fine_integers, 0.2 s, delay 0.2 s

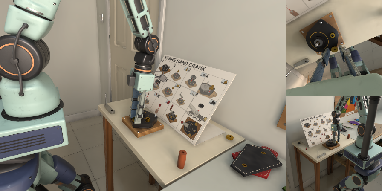R 359 12 74, -11 1 -99, -10 -100 0, 39. Base. Camera 88 -520 416, 45 80 -39, 88 -47 5
35879,1185,7420,-31277,1514,1738,3897,0,0,0

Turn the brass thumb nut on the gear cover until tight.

35883,1251,7219,-31264,-3395,-122,1398,-22,-2,0
